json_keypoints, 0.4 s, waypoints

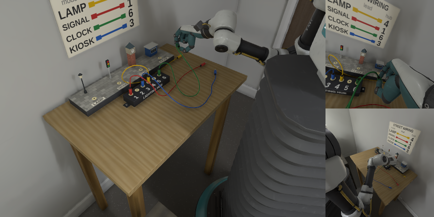R 421 -350 146, 42 1 -91, 64 -71 29, 1, tips 18 35 106, 18 58 108, 7 45 63, -10 43 56, -22 42 51. Base. Camera 362 514 633, 11 -72 -69, -99 -14 -1
{"arm": {"points": [370.2, -351.3, 255.4, 413.7, -342.6, 143.4, 427.4, -357.9, 149.5], "thumb": [18.0, 35.2, 106.1], "index": [18.3, 57.9, 107.7], "middle": [6.5, 45.2, 62.7], "ring": [-10.0, 43.1, 55.6], "little": [-21.8, 41.8, 50.9]}, "base": [0.0, 0.0, 0.000]}

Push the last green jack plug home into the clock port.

{"arm": {"points": [443.9, -367.2, 242.5, 515.6, -342.2, 149.0, 523.0, -360.6, 152.0], "thumb": [18.7, 42.4, 102.1], "index": [19.3, 51.0, 103.8], "middle": [6.6, 44.5, 62.5], "ring": [-10.1, 43.3, 55.4], "little": [-21.1, 41.0, 51.5]}, "base": [0.0, 0.1, 0.000]}
